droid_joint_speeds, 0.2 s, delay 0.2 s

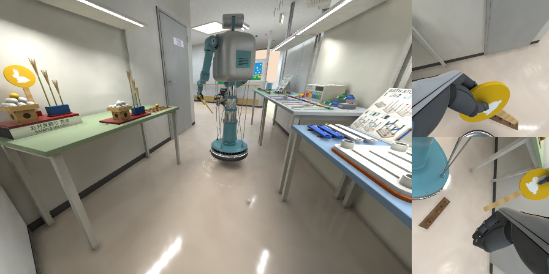R joints 9 16 -52 67 1 -34 -34, 341 -143 696, 37 -44 -82, 23 90 -37, 0, tips 14 42 124, 22 51 125, 4 51 125. L joints 2 13 -18 83 13 -55 82, 403 170 782, 7 -64 -76, -55 -66 51, 3, tips 15 -39 124, 21 -57 125, 5 -57 125. Torso joints 456. Base. Camera -1406 1031 1036, 83 -42 -37, -45 -89 -1

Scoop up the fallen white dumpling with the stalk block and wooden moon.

[0.01, 0.00, 0.00, -0.01, 0.01, 0.00, 0.00, 1.00, 0.000, 0.000, 0.000, 0.000, 0.000, 0.000, 0.000, 0.000, 0.000, 0.01, 0.00, 0.00, -0.01, 0.00, 0.00, 0.00, 1.00, 0.000, 0.000, 0.000, 0.000, 0.000, 0.000, 0.000, 0.000, 0.000, 0.000, 0.079, -0.085, -0.45]
